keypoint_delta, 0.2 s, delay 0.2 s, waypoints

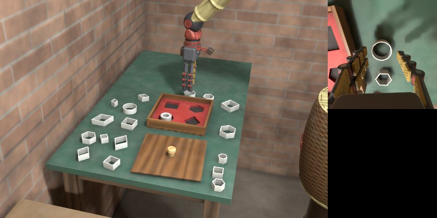R 134 733 1516, 1 100 0, 37 0 93, 64. Base. Camera 1601, 1 50 87, 100 -2 0

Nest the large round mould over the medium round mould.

R501515501498500500499500499
